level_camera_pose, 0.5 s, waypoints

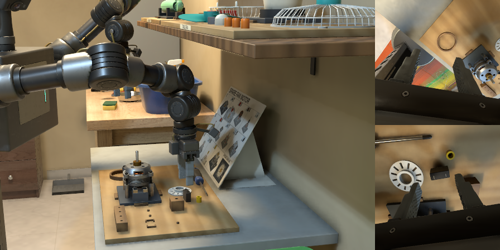R -9 477 1402, 1 100 0, 33 0 -95, 56. L -222 276 1688, 1 100 0, 66 0 -75, 55. Base. Camera 558, 0 22 97, 100 1 0
R498619600501600500533500405056 L445569672501600500566500425055 B500500500

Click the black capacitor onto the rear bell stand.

R497619599500600500527500404056
